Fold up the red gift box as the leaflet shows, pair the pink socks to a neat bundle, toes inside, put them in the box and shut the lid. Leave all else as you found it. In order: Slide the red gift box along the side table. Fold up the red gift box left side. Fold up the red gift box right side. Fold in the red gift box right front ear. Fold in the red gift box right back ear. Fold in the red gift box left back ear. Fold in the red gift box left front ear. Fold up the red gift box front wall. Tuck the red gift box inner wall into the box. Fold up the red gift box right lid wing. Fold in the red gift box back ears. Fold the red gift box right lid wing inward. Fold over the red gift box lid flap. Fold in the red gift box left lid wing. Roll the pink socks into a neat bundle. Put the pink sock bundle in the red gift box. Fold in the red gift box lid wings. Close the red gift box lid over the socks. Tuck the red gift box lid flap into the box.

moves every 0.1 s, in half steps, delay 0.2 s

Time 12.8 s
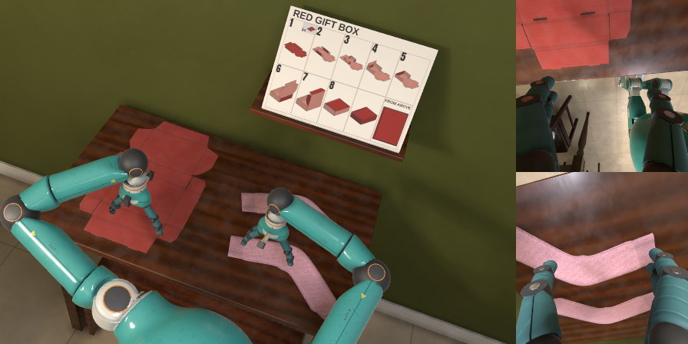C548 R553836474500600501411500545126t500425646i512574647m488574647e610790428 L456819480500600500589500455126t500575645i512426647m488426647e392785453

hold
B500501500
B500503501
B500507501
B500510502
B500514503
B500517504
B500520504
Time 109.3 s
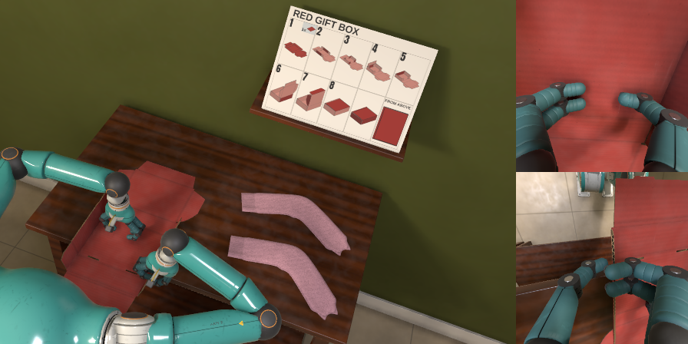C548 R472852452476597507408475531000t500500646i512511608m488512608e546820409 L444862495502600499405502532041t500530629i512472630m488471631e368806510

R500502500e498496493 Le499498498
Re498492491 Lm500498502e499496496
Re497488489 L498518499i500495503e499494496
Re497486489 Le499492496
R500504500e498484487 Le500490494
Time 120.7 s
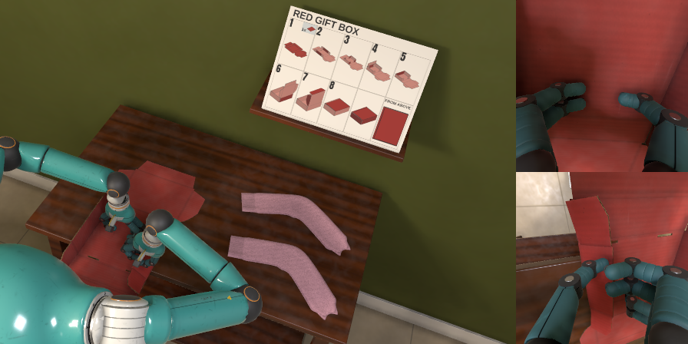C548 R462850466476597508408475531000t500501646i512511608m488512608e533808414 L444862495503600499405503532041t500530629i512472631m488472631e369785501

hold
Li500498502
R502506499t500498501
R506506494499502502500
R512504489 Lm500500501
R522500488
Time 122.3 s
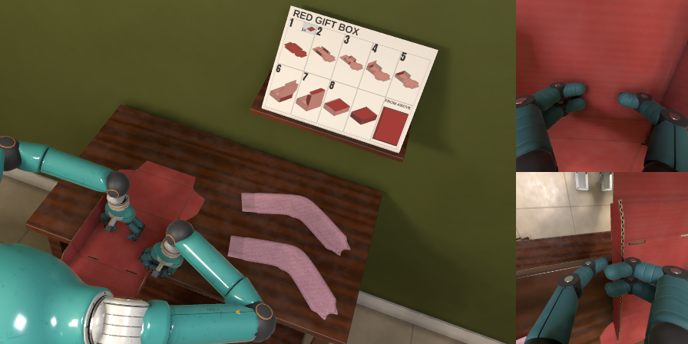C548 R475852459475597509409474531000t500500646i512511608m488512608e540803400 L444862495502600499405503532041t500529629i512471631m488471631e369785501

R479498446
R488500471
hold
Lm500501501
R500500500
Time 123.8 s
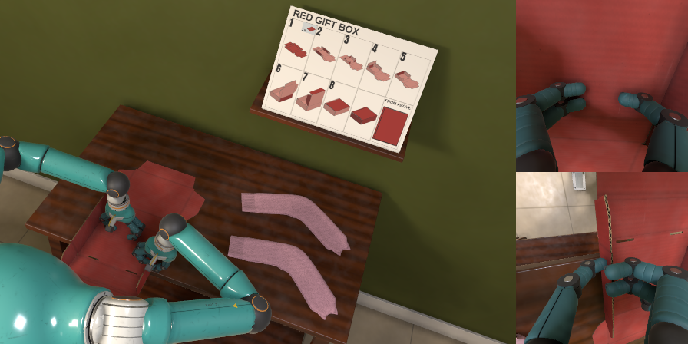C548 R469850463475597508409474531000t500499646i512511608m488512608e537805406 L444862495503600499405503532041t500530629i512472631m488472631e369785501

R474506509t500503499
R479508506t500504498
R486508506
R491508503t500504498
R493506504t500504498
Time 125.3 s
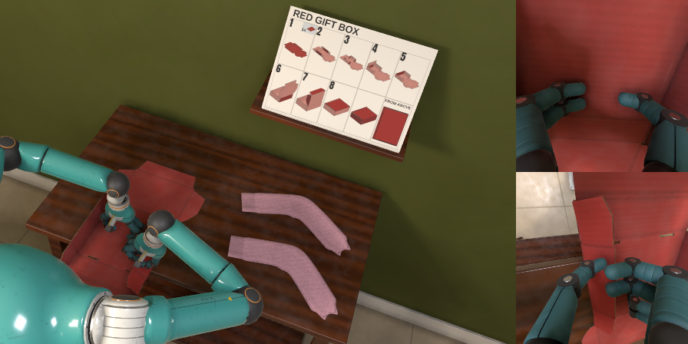C548 R463851465476597508409475531000t500499646i512511608m488512608e533808413 L444862495502600499405502532041t500530629i512472630m488472631e369785501

Lm500500501
Li500495502m500500501
hold
hold
Li500495503
hold
hold
Rt500506498
Rt500505498 Lm500499501
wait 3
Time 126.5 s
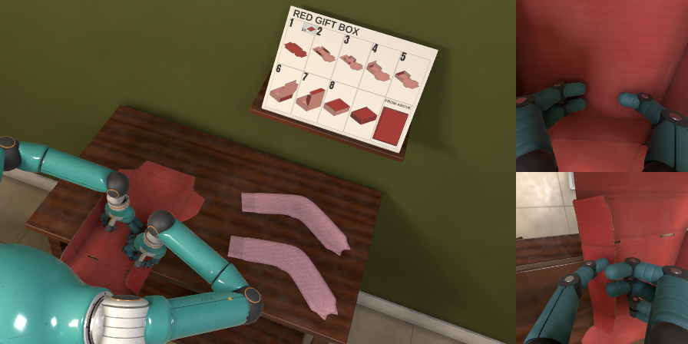C548 R463851466476597508409474531000t500501645i512511608m488512608e533808413 L444862495502600499405502532041t500529629i512471630m488472631e369785501

hold
hold
Rt500504498
Lt500500502
hold
hold
Li500495503
hold
Rt500504498
hold
hold
hold
Rt500503499
Lt500501501
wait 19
Rt500503499
hold
Li500495504
hold
hold
hold
hold
hold
hold
hold
hold
hold
hold
hold
hold
Rt500503498 Li500494503
hold
hold
hold
R498504501t500503499 Lm500499501
Lt500501502
hold
hold
hold
hold
hold
hold
Lt500502501
hold
hold
hold
Rt500504500
hold
hold
Rt500503499
hold
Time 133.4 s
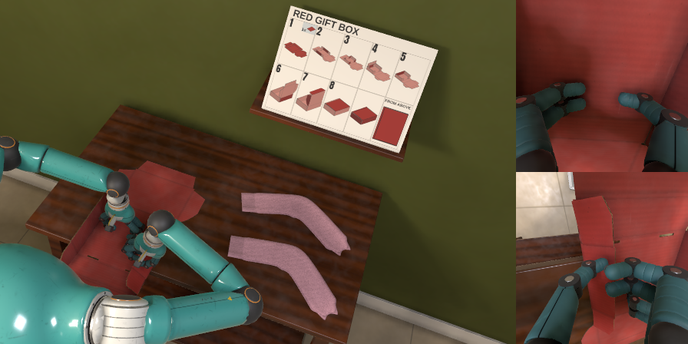C548 R463851466476597508409474531000t500501646i512511608m488512608e533808413 L444862495503600499405503532041t500530629i512472630m488472631e369785501

hold
Rt500502498
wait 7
Lt500501502m500498501
hold
hold
Li500494503
hold
hold
Rt500503499
hold
hold
hold
Lt500502501
Lm500499500
hold
hold
R501502498 L498514499t500502502m500499501
R504500493
R514496489
R524494489t500501500 L498516499
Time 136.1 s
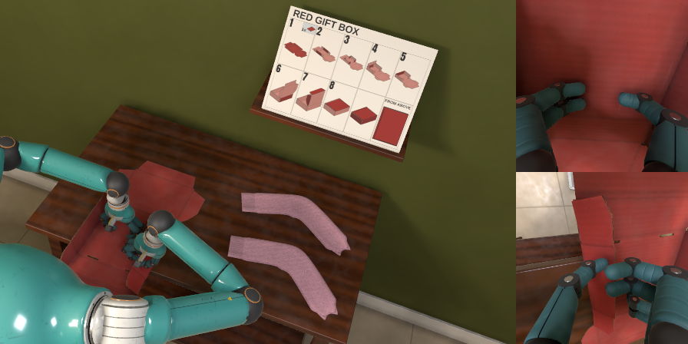C548 R463851465476597508409474531000t500500645i512511608m488512608e533808413 L444862495502600499405503532041t500529629i512471630m488471630e369785501

R530496490
R532498491t500499501
R532504491 Lm500500501
R526508489t500499501
R511510470t500499500 Li500495504
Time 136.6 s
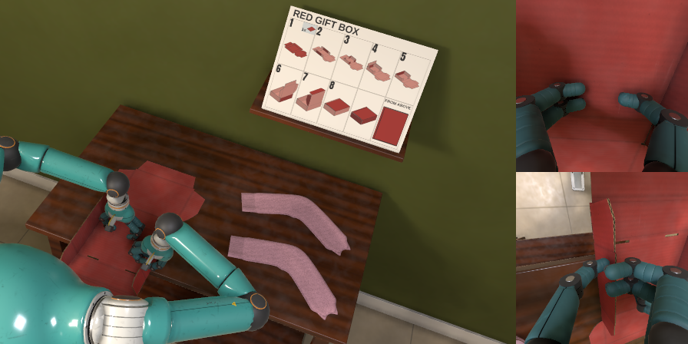C548 R469849463475596508409474531000t500502645i512511608m488512608e537805407 L444862495502600499405503532041t500529629i512471630m488471630e369785501

R497512449t500499500
R486508437t500499500
R483502440 L498514499
R486500462
hold
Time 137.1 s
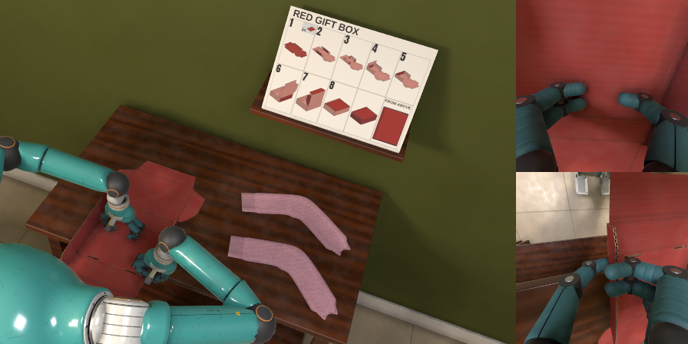C548 R470852451475597508409474531000t500501646i512511608m488512608e541803396 L444862495503600499405503532041t500530629i512472631m488472631e369785501

L498516499i500494503
hold
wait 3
R501502502
Lt500502501
hold
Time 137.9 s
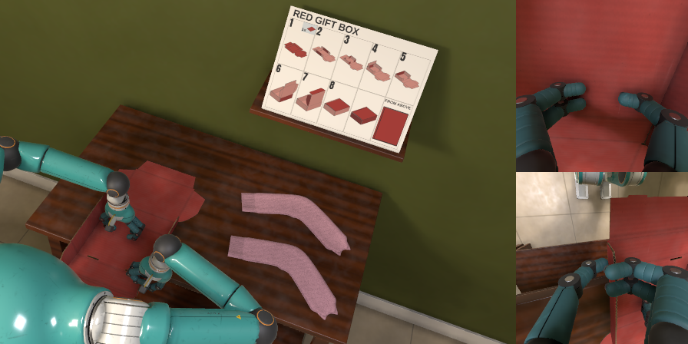C548 R468852447475597508409474531000t500500646i512511608m488512608e541803396 L444862495502600499405503532041t500530630i512472631m488472631e369785501

hold
R496500501 Li500493503
R489500501500502500500
R483500501500514500500
R478498504500528500500
R475498507500534500500 Lm500499500
R476498511500534500500
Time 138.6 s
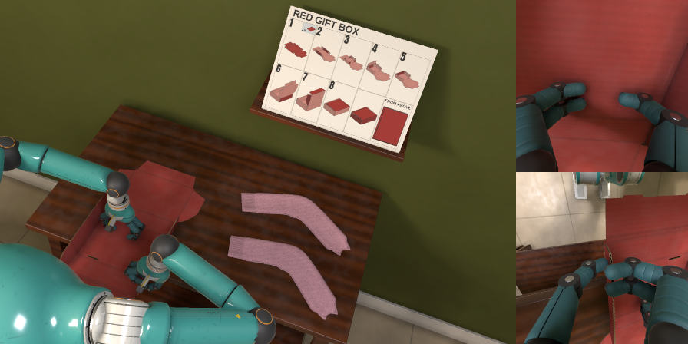C548 R466852448476597509410474535000t500500646i512511608m488512608e540805397 L444862495503600499405503532041t500530629i512472631m488472631e369785501

R478498512500534500500 Lt500501501
R479500515500534500500 Lt500501502
R480500517500534500500 Lm500499501
R483500520498536499500t500502499
R487498521498536499500
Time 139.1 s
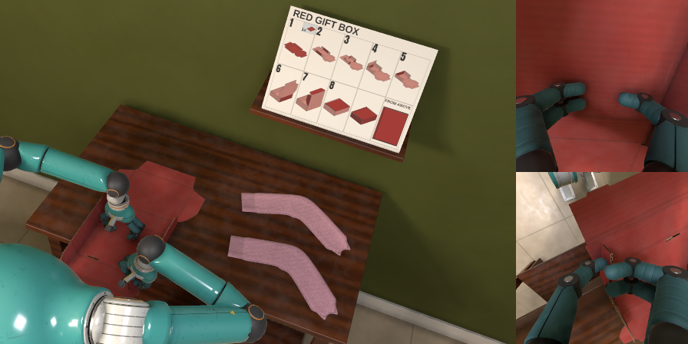C548 R460851451480597517428474564000t500499646i512511608m488512608e534813405 L444862495502600499405503532041t500530629i512471630m488471630e369785501

R492498520500534500500t500502498
R496498522500534500500
R499498523500534500500t500502498
R502496521500534500500t500502499
R506494521500534500500
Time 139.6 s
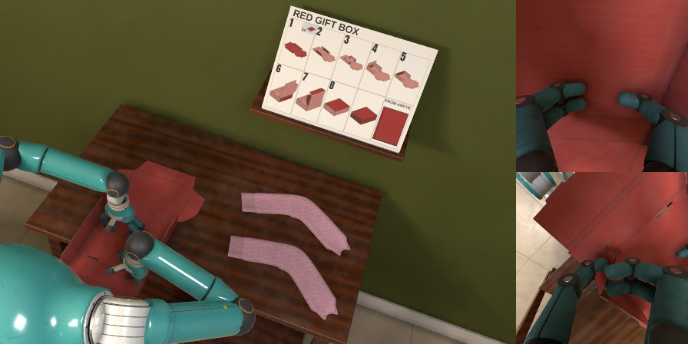C548 R457851455486597522450474582000t500499645i512511608m488512608e529817411 L444862495502600499405502532041t500529629i512471630m488471630e369785501

R509496519500532500500e495494517
R511496520501530498500t500502500e502480520
R513496519501528498500e504482516 Lm500500501
R514496515500524500500e507482511
R515500511498522499500e510478509
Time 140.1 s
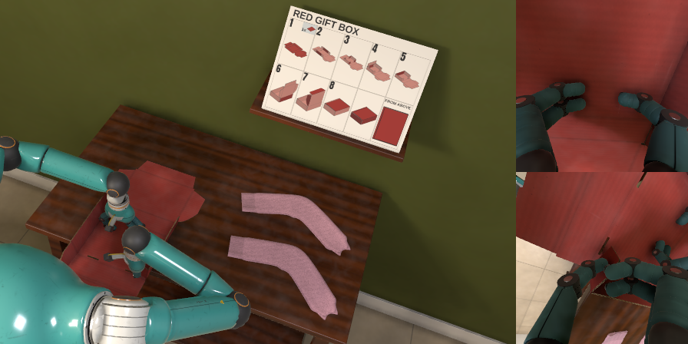C548 R459849461493597525477474594000t500500645i512511608m488512608e526817415 L444862495502600499405502532041t500529629i512471630m488471630e369785501

R515500511500520500500e506484506
R510500509500516500500e504494501
R507500504500510500500
R505500504500506500500 L498514499
hold
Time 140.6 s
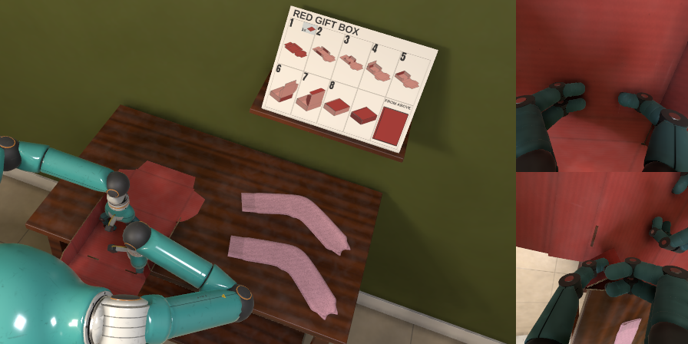C548 R463849464499597526496474597000t500501645i512511608m488512608e528814417 L444862495502600499405502532041t500529629i512471631m488471631e369785501

L498516499t500502501
Rt500499500
hold
hold
hold
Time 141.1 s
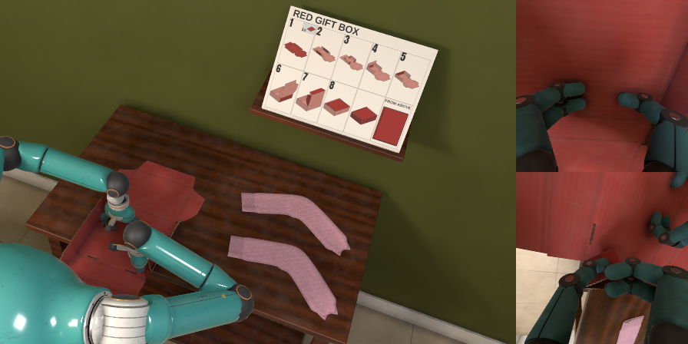C548 R463849464499597526499474597000t500501645i512511608m488512608e528813417 L444862495502600499405503532041t500529629i512471631m488471631e369785501

Li500494504
hold
Rt500499501
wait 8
Rt500500499
hold
hold
hold
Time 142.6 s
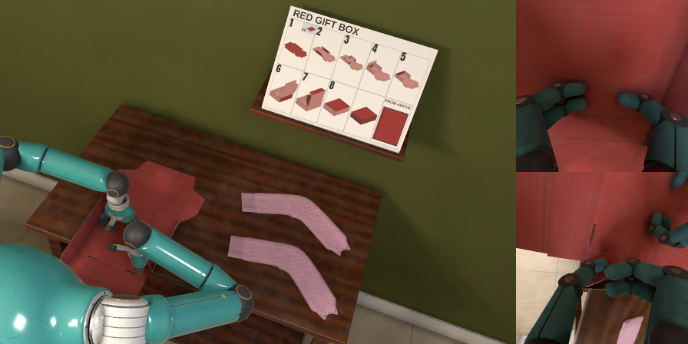C548 R463849464499597526498474597000t500500646i512511608m488512608e528813417 L444862495503600499405503532041t500530629i512471631m488472631e369785501

hold
hold
Rt500501500
hold
hold
hold
Rt500501500 Lt500501502
hold
hold
Li500494503
L498514499
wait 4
Lt500502501
hold
hold
Re485530493
Re469558484
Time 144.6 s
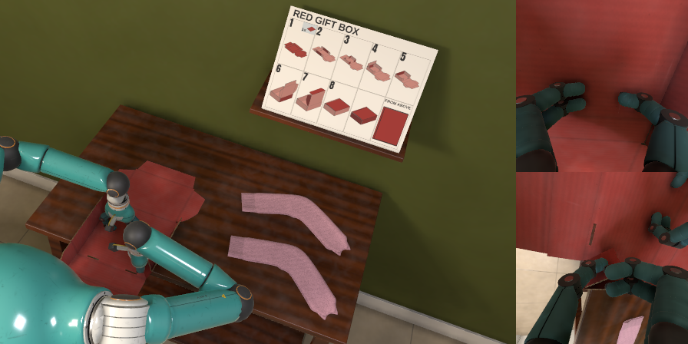C548 R463849464499597526498474597000t500500646i512511608m488512608e528813417 L444862495502600499405503532041t500529630i512471631m488471631e369785501

Re460566482 Lm500500499
R501500502e455564482 Lm500500499
Re458554485 Lm500500501
R493502496500492500500 L498516499m500500501
R483502488500478500500e508490502
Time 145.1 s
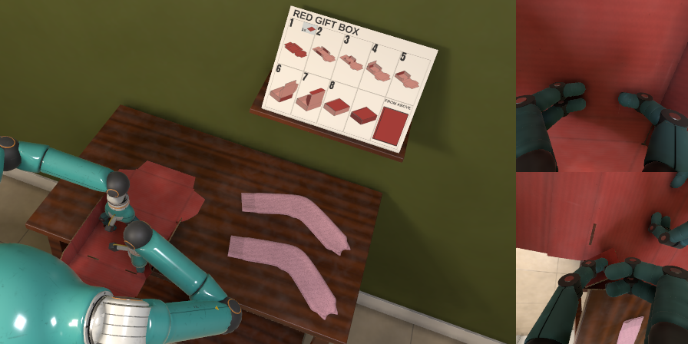C548 R463848464499597526498474597000t500500646i512511608m488512608e520826414 L444862495503600499405503532041t500530629i512471631m488472630e369785501

R477504480500468500500e527470506
R478504477500464500500e532464504
R485502474500462500500e530468497
R492496472500462500500 L498514499
R494482477499462502500e483532480
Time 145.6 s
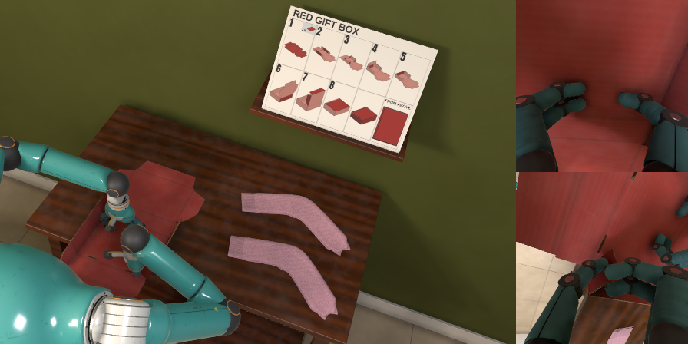C548 R459849460494597525478474594000t500500646i512511608m488512608e522825413 L444862495503600499405503532041t500530629i512471630m488472630e369786501

R500466485499464502500e451566481
R528466498499466502500e493518481
R563478519500466500500e567438472
R582488541501466498500e589402468 L498516499
R581492556500466500500e564420475
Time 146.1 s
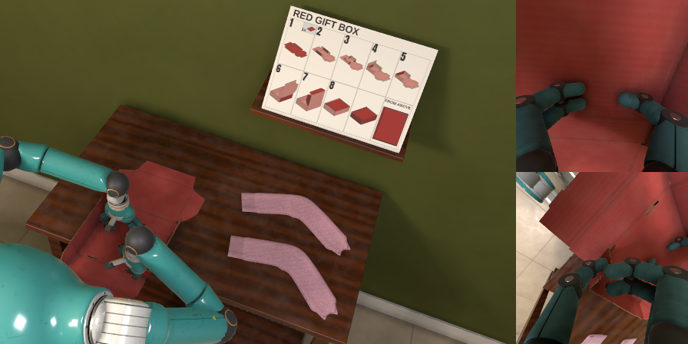C548 R459843455485596522448474581000t500500646i512511608m488512608e521829409 L444862495503600499405503532041t500530629i512471630m488472631e369786501

R567500568500466500500
R553508579500468500500
R547514585500468500500 Lt500501502
R543520586500470500500
R540526587502470501500 Lm500499500
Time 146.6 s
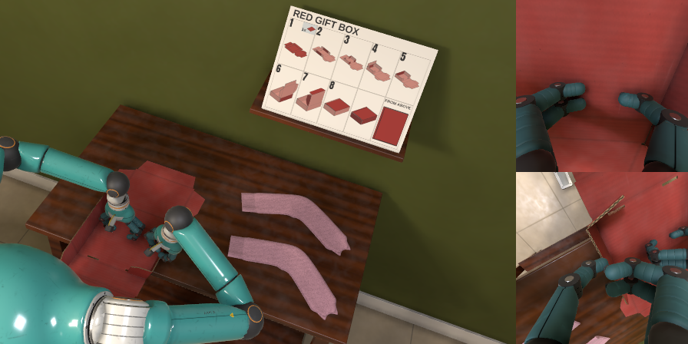C548 R478842470480597516425474561000t500500646i512511608m488512608e534812407 L444862495503600499405503532041t500530629i512471630m488472630e369786501

R540528587502470499500
R530532588501472498500
R513536589501476498500 L498514499
R501530567502482499500
R499514531
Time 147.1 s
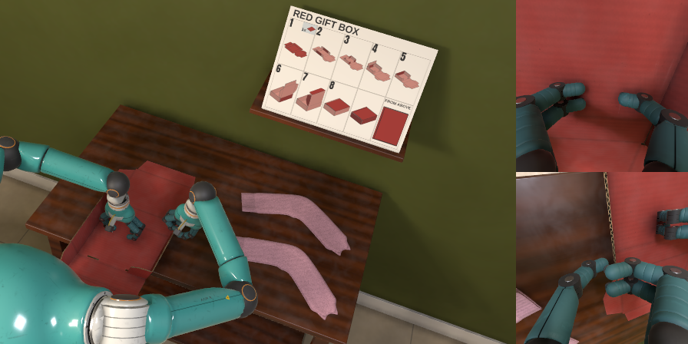C548 R488848493476597509411474538000t500500646i512511608m488512608e529810420 L444862495502600499405502532041t500529629i512471630m488471630e369786501

hold
Li500495504m500500501
hold
R493500504
R483498509 L498516499
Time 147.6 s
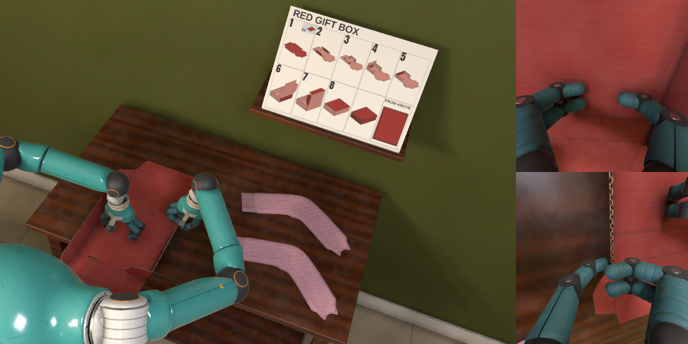C548 R488852502475597508409474531000t500500646i512511608m488512608e524809427 L444862495502600499405502532041t500529629i512471630m488471630e369785501

R478498512500492500500 Li500495503
R477498514500478500500
R477498514500468500500 Lm500501500
R476498511500464500500t500499500
R475498507500466500500
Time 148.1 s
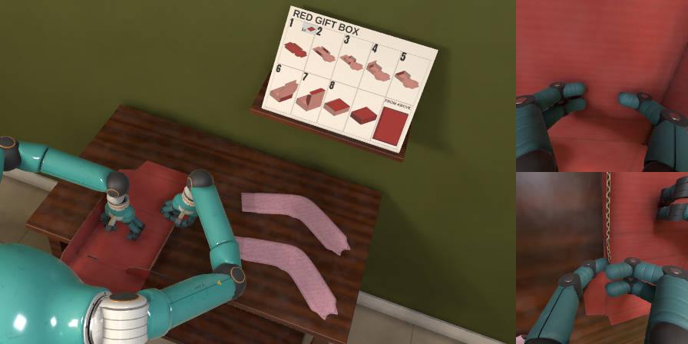C548 R484851504475597507407474524000t500500646i512511608m488512608e522809430 L444862495502600499405503532041t500530630i512471631m488471631e369785501

R474498503500466500500t500501499 L498514499
R475500501500466500500 Lm500500499
R475500499499466502500 Lm500499500
R478500496499466502500t500503499
R481498492500466500500t500503499 Lt500502501
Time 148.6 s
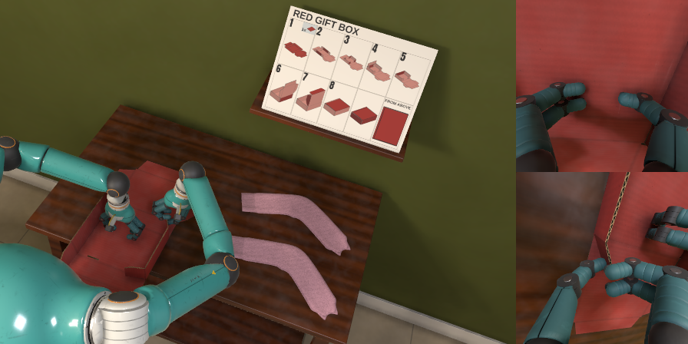C548 R478851505474597498404474493000t500498646i512511608m488512608e517807437 L444862495502600499405502532041t500530630i512471631m488472631e369785501

R483496488500464500500t500503499
R484496485500464500500t500503499
R486496483500466500500t500503499
R491496483500466500500 Lt500501501
R496496480500468500500 Lm500501500
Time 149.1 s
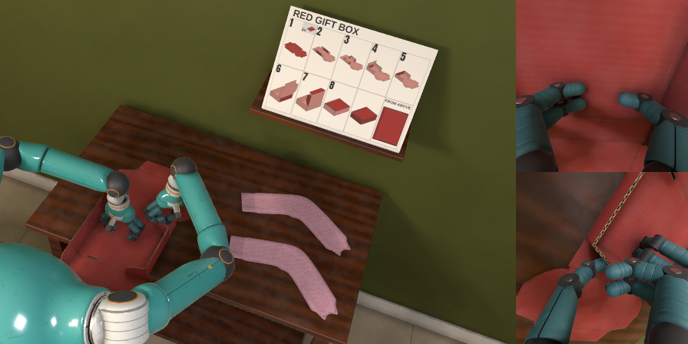C548 R473850502476597490411474462000t500499646i512511608m488512608e514806440 L444862495502600499405503532041t500530629i512471631m488471631e369786501

R498496480500470500500t500502499e506488500 L498516499
R501496482498472499500e512478502
R503496482498474499500e512480502
R503498482499476502500e509490497
R504498487499478502500t500501499
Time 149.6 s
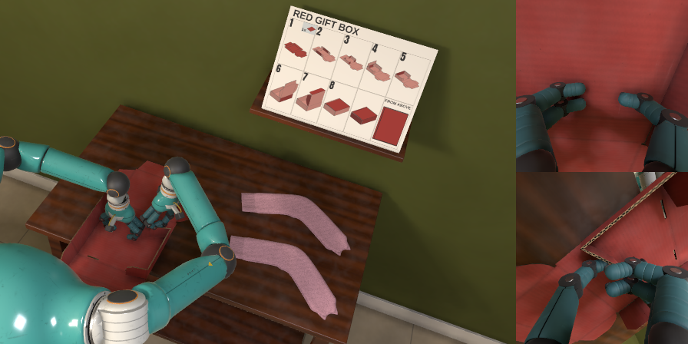C548 R471848497480597484426475438000t500501645i512511608m488512608e515803440 L444862495502600499405503532041t500530629i512472630m488472630e369786501

R506500487500482500500 L498514499
R505502491500488500500e507492498
R504500495500492500500t500499500e506490500 Lm500500501
Re504494501
hold
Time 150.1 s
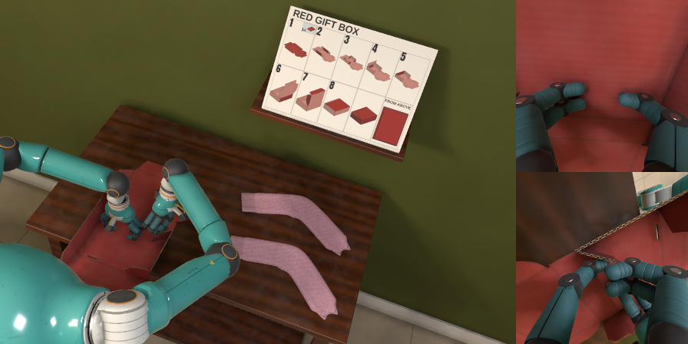C548 R472848493483597480438474426000t500502645i512511608m488512608e518801439 L444862495502600499405503532041t500530629i512472630m488472630e369785501

Rt500499501 Li500494503
Lt500500501
Lm500499500
hold
hold
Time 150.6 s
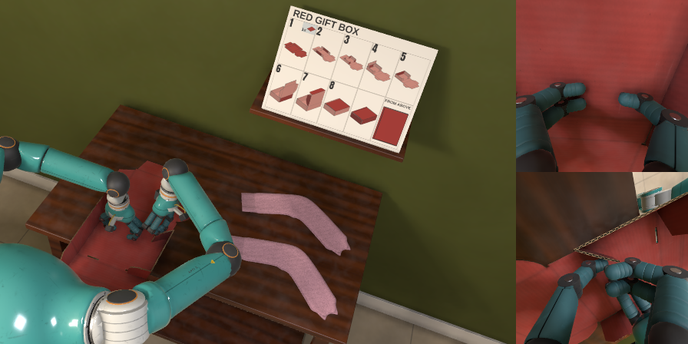C548 R472848493484597480440474425000t500500645i512511608m488512608e518800440 L444862495502600499405503532041t500530629i512472630m488472631e369786501

hold
L498514499m500499501
hold
hold
hold
Lt500501502
hold
hold
Lm500500501
hold
Li500495503
L498516499
hold
L498514499
hold
Li500496504
hold
hold
Lt500501501
hold
Li500495503
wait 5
Lm500499500
hold
Li500495502
hold
Li500496502
hold
R498502508498510499500 Lt500502501
R494504521498522499500
R495504532500530500500
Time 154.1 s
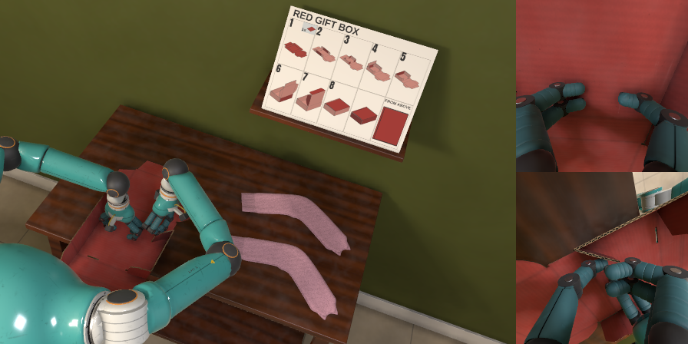C548 R472848493484597480440474425000t500500646i512511608m488512608e518800439 L444862495502600499405503532041t500529629i512471630m488471631e369786501

R498504535500536500500
R503502532500538500500 Li500496503
R510498530500536500500
R513484525502536501500 L498516499m500500501
R514466517501538498500
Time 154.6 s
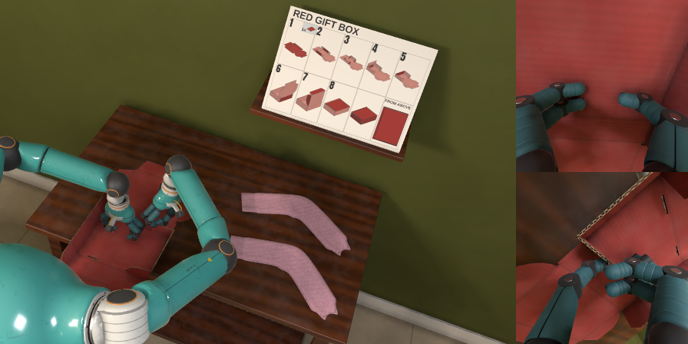C548 R471849500479596484421474445000t500500646i512511608m488512608e515800442 L444862495502600499405503532041t500530629i512471630m488471630e369786501

R510468509501528498500
R503486503500512500500
hold
hold
R502500501500500500500 L498512499
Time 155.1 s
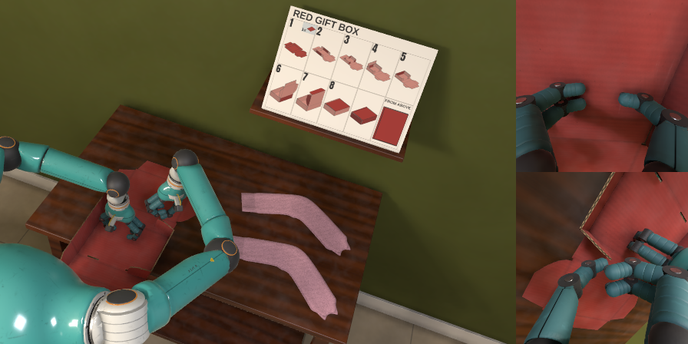C548 R474843504476597491409474467000t500500646i512511608m488512608e517798441 L444862495503600499405503532041t500530629i512472630m488472630e369786501

R503494497500506500500 L498498499
R502488492500514500500 L498478499
R500484485500522500500 L501448498499500498500t500500501
R496484480500528500500 L498428499499500496500t500499500i500502499
R490490476500532500500 L476434497498500491500t500499499i500503497m500500499
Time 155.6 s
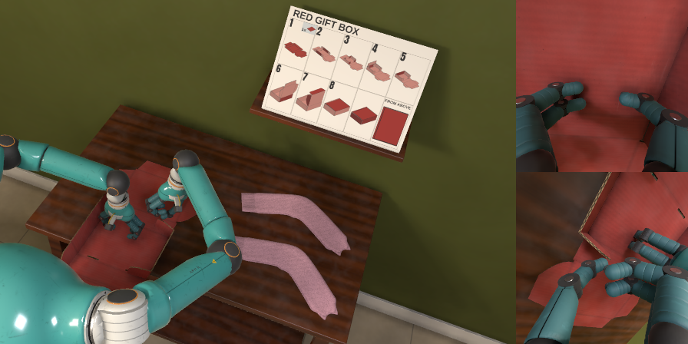C548 R474841503475597493407474474000t500500646i512511608m488512608e518798440 L444859495502600499405502532044t500531630i512468633m488471631e369785501

R482498476500532500500 L451448496495500488500t500499499
R470504476500532500500 L433464494493500488500i500502498e407476505
R458510475499532502500 L423478491495500488500i500501500
R453518475499532502500 L421490484495500488500
R452526479498532499500 L421498478495500488500
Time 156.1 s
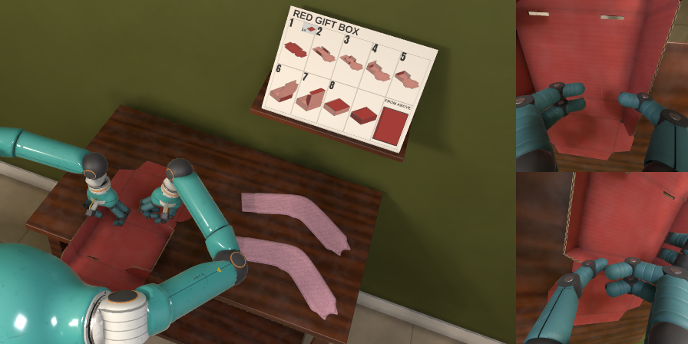C548 R469840497475597501403474502000t500500646i512511608m488512608e522801435 L433844494512599496406513532041t500530630i512471630m488471630e354777503

R458540485498530499500 L421504472495500490500
R467556490500526500500 L426508469497500491500
R479558494500520500500 L442508472496500493500
R489546497500512500500 L460508480497500495500
R496526499500506500500 L480506490
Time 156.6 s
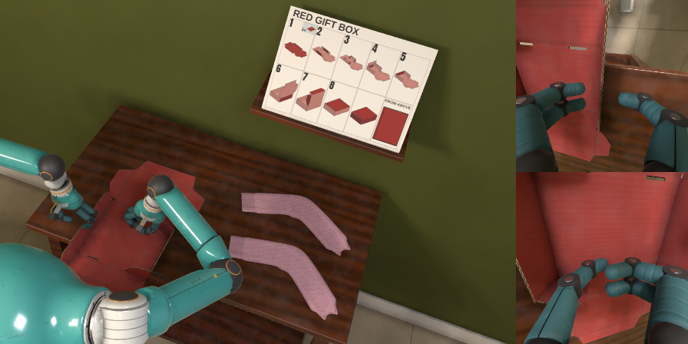C548 R458850493476597507407474528000t500500646i512511608m488512608e520809432 L413844488522597493408523531041t500530629i512471631m488471630e327775499

hold
L500500500
hold
hold
R500502500
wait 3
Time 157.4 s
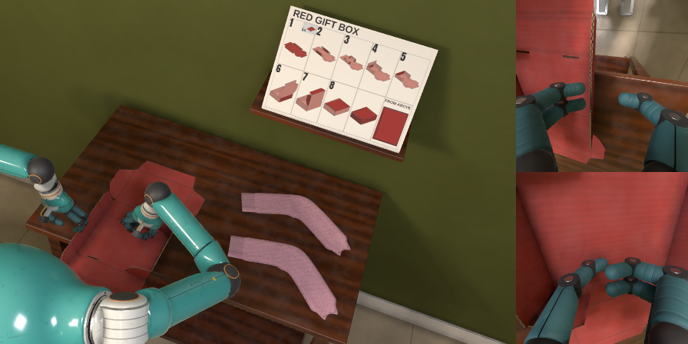C548 R458855492476597508409475531000t500500646i512511608m488512608e519812431 L409845486524597492408525531041t500530629i512471631m488471630e321775496

R498502499
R498506499
R501508498
R501508498
R500508500
R500508500
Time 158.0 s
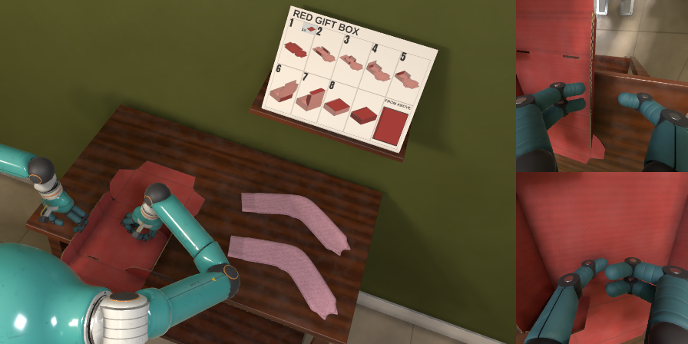C548 R457856492476597508409475531000t500500646i512511608m488512608e519812431 L409845486524597492408525531041t500530629i512471631m488471630e321775496

R500508500
R500508500
R500508500
R500500500
hold
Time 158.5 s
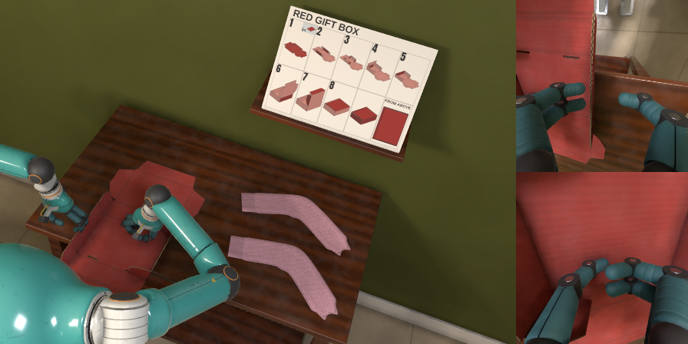C548 R458857492476597508409474531000t500501645i512511608m488512608e519813430 L409845486524597492408525531041t500530629i512471631m488471630e321775496

Rt500498501
Rt500498501
hold
Rt500498501
R500502500t500497501
R500506500
R500510500t500497502
R500512500
R500512500
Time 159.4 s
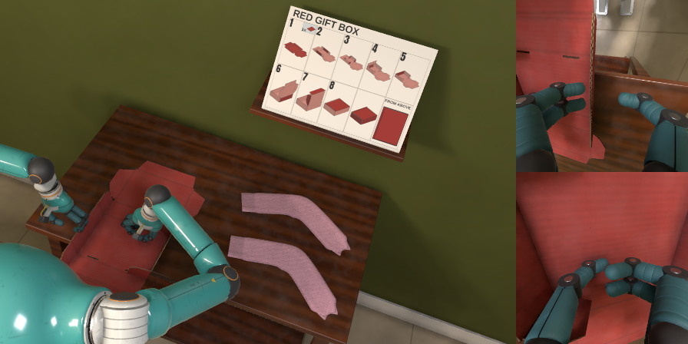C548 R458858492476597508409474531000t500501644i512511608m488512608e519813430 L409845486524597492408525531041t500530629i512471631m488471630e321775496

Rt500495503
R498512501
R498514501t500493504
hold
Rt500492505
hold
Rt500491505
Rt500490506
Lt500498501i500501501m500501502
Rt500489506 Lt500484507i500501509m500501509
Rt500489506 Lt500466512i500512519m500512519
Rt500488506 Lt500449507i500517522m500517522
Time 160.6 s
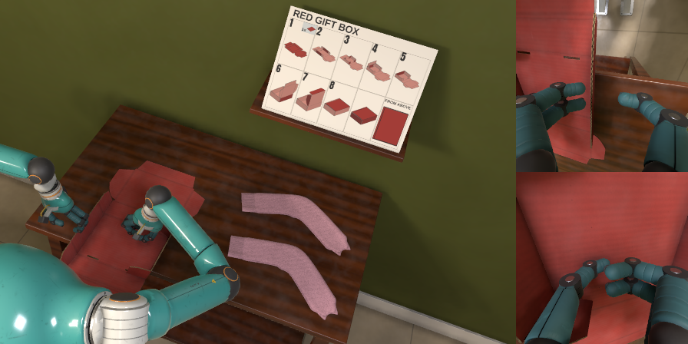C548 R458858492475597509409474531000t500503644i512511608m488512608e519813430 L409845486524597492408525531040t500529630i512472631m488471631e321775496

Lt500443492i500519515m500519515
Rt500487506 Lt500459487i500514506m500514506
Lt500475486
Rt500487507 Lt500482487i500513498m500513498
Rt500487507 Lt500493495i500519492m500517493
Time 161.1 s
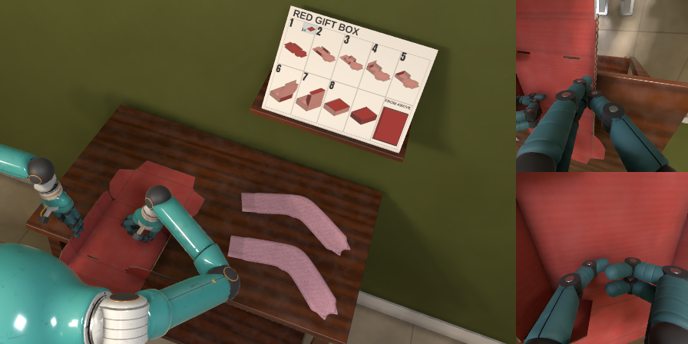C548 R458858492475597509409474531000t500502644i512511608m488512608e519813430 L409845486524597492408525531000t500478643i512477657m488477657e321775496

Rt500486507 Lt500504499i500518478m500518479
Lt500517502i500514461m500516461
Lt500520501i500506458m500508459
Rt500485506 Lt500522505i500500471m500501468
Lt500518508m500498484
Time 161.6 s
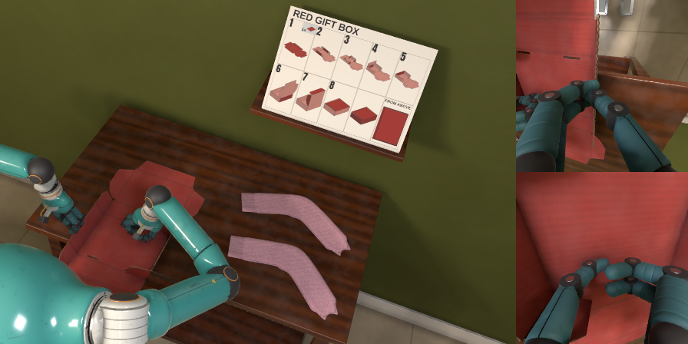C548 R458857492475596509409474531000t500502645i512511608m488512608e519813430 L409845486524597492408525531000t500480639i512491634m488491635e321775496

Lt500519512i500501488m500501485
Rt500485507 Li500501490m500501487
Rt500485507 Lt500522516i500501493m500501490
Lt500538523i500494507m500494505
Rt500484507 Lt500561528i500472524m500473524
Lt500590524i500447527m500447527
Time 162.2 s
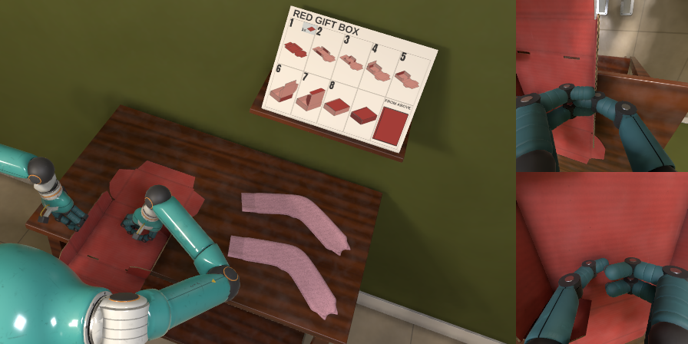C548 R457857492475596509409474531000t500501645i512511608m488512608e519813430 L409845486524597492408525531000t500474624i512484621m488485621e321775496

Lt500590518i500442520m500437520
Lt500558498i500463504
Lt500528492i500484497
Lt500512495m500498499
hold
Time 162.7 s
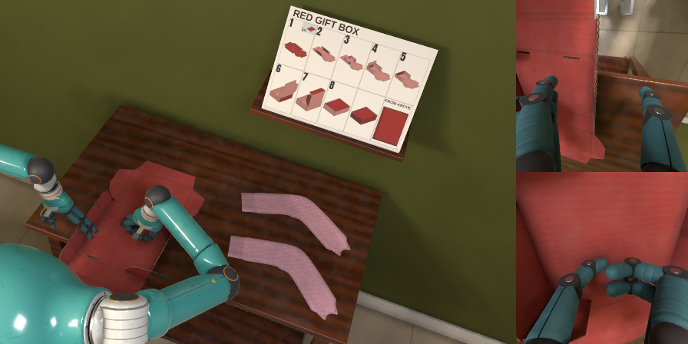C548 R457857492475596509409474531000t500501645i512511608m488512608e519813430 L409845486524597492408525531126t500569649i512428649m488424648e321775496

L504500507499500498500i500499499m500500499
L510498522498496493500t500500499m500498498
R501516498 L519496541497494489500t500499500i500501500m500497498
L530494559497490482500m500496497
R502516499498500499500t500484506 L537494572494488477500m500496497
